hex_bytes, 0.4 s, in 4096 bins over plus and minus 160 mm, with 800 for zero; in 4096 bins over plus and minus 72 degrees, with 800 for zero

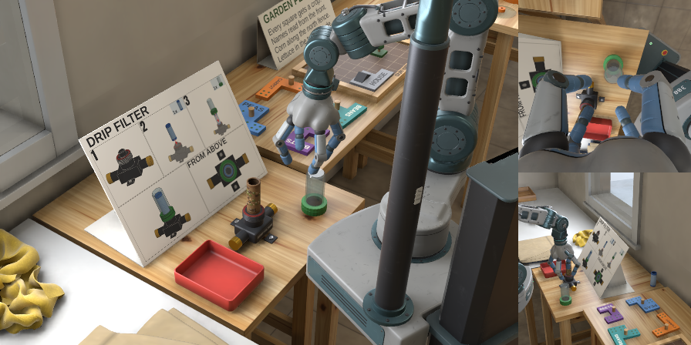R 104 938 1294, -8 100 0, 28 3 -96, 66, tips 0 -42 157, 42 0 158, 0 43 158, -42 0 157. Base. Camera 1099, 0 61 80, 100 0 0

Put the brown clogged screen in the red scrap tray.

40590973784768291097A800800800800800800800800800800800800800800800
